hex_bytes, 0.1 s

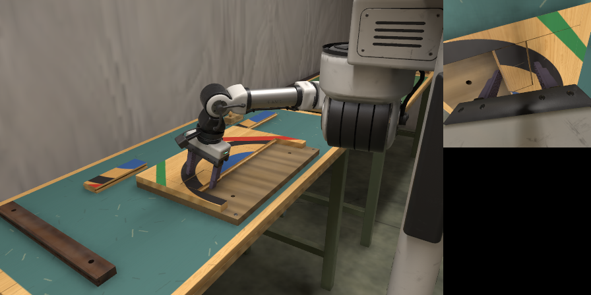R -67 442 856, -21 97 15, -78 -26 57, 69. Base. Camera 488, -1 39 92, 100 3 0

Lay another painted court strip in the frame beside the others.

7FF80C804800800800606800800800
